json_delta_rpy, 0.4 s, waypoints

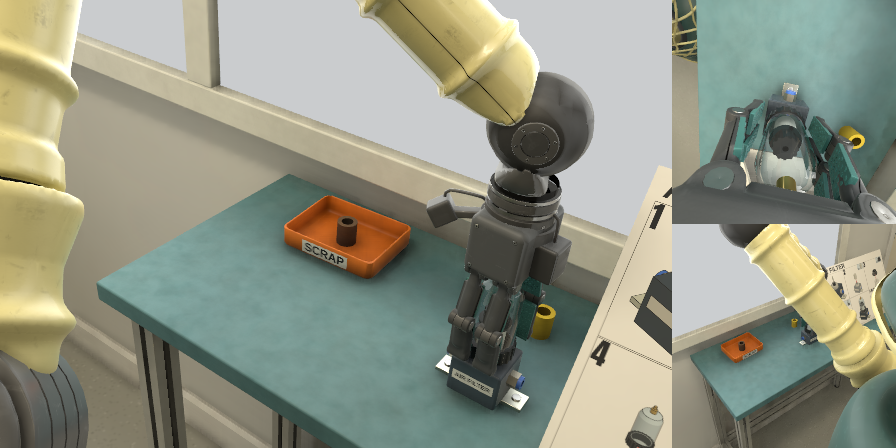R 329 -616 874, 0 0 -100, 74 -67 0, 60. Camera -217 -425 1353, 84 -4 -54, -2 -100 5

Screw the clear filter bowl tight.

{"arm": {"position": {"x": -1.0, "y": 0.1, "z": 0.7}, "rotation": {"roll": 0.0, "pitch": 0.0, "yaw": 50.2}, "grip": 0.18}}
